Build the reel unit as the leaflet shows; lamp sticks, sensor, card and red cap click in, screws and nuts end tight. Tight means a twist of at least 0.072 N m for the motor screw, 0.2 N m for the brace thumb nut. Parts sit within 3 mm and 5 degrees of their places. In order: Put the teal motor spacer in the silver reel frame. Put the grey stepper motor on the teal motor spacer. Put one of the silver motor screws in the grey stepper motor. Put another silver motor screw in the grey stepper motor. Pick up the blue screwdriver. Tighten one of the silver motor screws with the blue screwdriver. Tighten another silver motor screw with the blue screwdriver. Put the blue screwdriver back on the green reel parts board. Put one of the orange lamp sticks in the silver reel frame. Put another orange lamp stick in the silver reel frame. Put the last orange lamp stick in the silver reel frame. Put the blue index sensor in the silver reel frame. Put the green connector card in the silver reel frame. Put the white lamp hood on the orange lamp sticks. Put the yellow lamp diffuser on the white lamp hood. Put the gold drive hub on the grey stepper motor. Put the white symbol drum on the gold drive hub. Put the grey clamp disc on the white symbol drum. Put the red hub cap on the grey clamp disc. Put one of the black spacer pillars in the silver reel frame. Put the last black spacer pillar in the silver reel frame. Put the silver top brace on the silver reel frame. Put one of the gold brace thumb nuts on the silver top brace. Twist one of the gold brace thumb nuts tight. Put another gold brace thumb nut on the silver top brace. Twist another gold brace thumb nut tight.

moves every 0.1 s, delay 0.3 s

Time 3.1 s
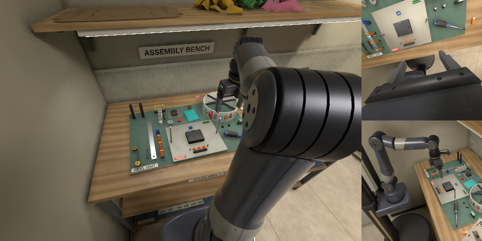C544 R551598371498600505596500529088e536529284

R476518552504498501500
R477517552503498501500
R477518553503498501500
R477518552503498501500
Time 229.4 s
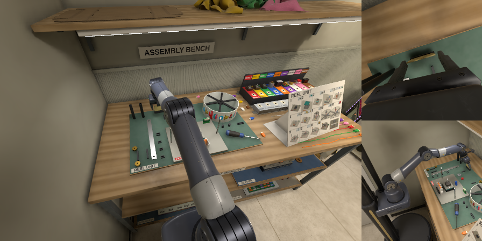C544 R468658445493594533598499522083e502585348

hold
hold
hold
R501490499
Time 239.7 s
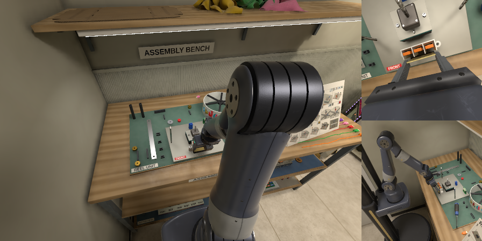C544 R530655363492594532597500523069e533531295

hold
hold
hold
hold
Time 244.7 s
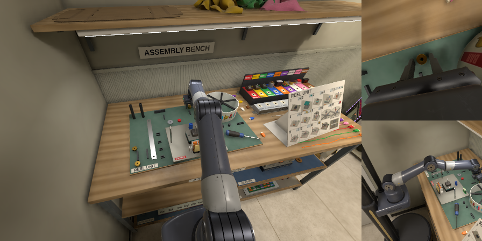C544 R520667458492594533597500524039e528592356

hold
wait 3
R500487499
R500475496
R501469481
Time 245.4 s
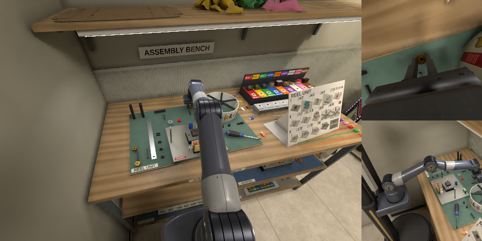C544 R520667458492594533597500524023e528592356

R502472463
R503472450
R504475443
R504477441
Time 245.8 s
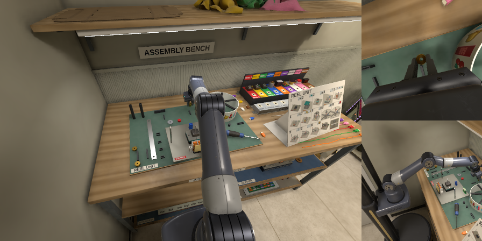C544 R520658452492594533597500524023e528583353

R503478440
R503478440
R503477440
R504478441
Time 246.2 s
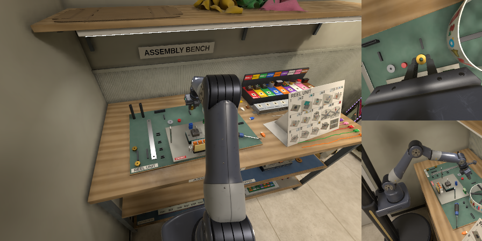C544 R521647429492594534597500524023e529557336

R504478441
R503479444
R503485451
R502499468
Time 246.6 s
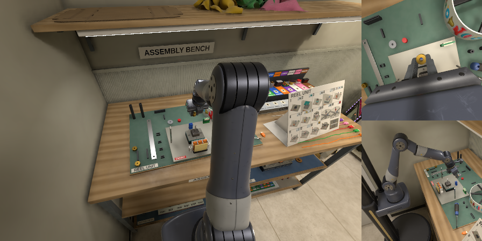C544 R523638403492594534597500524023e531540315

R501513487
R500514498
hold
R501500500
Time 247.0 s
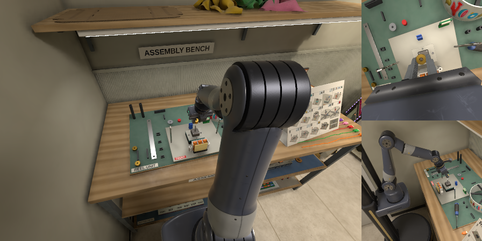C544 R523634387492594534597500524023e531532297

hold
hold
hold
R500500500
hold
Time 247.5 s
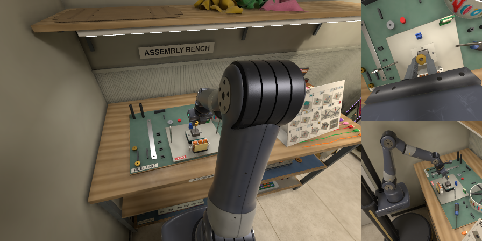C544 R524637386492594533597500525023e531532299

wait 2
R501503500
R501507500
R501507499
R500506499
hold
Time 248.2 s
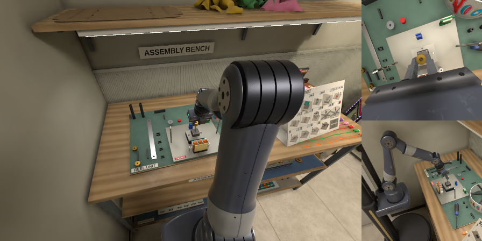C544 R523637387492594533597500525023e531532299

hold
hold
R500509500
R500519500
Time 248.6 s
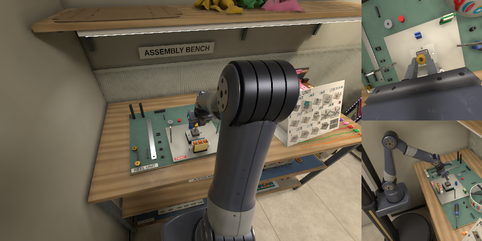C544 R524641387492594533597500524023e531533301

R500522499
R500518499
R500513499
R500508499
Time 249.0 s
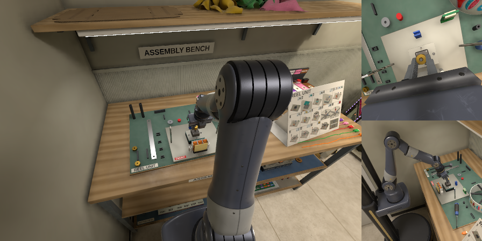C544 R524646387491594533597500525023e531534304

hold
R500501499500500499500
hold
hold
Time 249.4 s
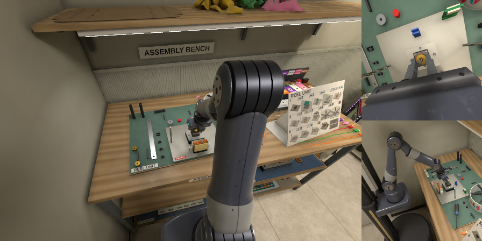C544 R524651387492594533597500524023e531536308

R500499500
hold
hold
hold
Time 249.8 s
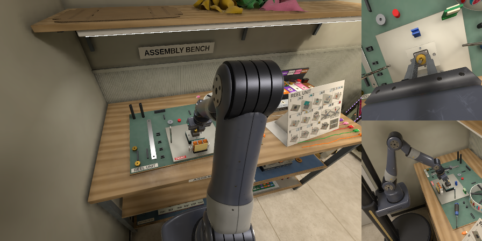C544 R524650387492594534597499524023e531536307

R500500500501500500511
hold
hold
hold
hold
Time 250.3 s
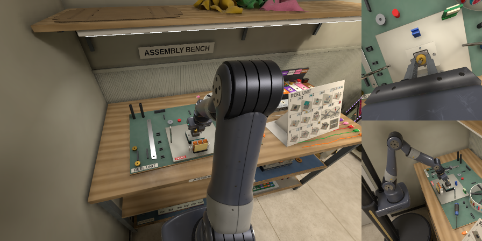C544 R524650387493594534597499524029e531536307

hold
R500488499499500501500
R501475499
R503460502500501500500
R507453508500502500489
R520468524499506500500
